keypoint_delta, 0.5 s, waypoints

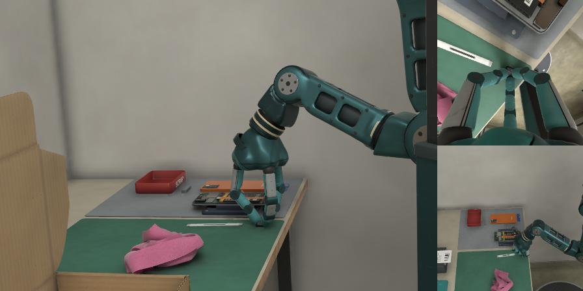R 57 378 1257, 0 100 0, 97 0 -23, 9, tips 0 -13 152, 11 6 152, -10 6 152. Base. Camera 395, -1 19 98, 100 6 0

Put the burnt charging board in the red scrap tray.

R500495500491501502509501498t500496501i503502500m496503500 B500500500
